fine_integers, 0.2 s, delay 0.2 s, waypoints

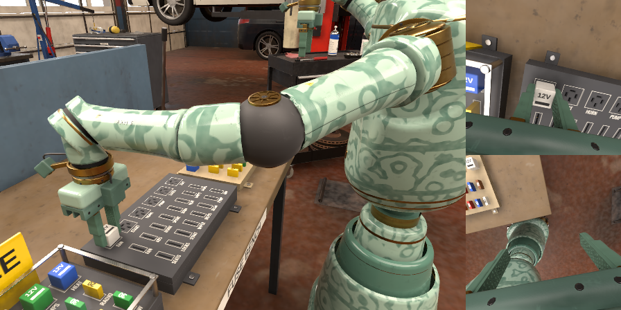R 331 -241 299, 0 0 -100, 0 -100 0, 110. L 548 509 58, 0 0 -100, 1 -100 0, 27. Base. Camera 172 838 427, 33 -84 -43, -93 -36 -1
33094,-24074,29933,31412,1,-34,11000,54792,50931,5787,-31377,-83,73,2672,0,0,0

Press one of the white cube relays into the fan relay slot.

33071,-24092,29962,31415,1,-15,11000,54678,50855,5924,-31421,-10,0,3191,16,-19,7
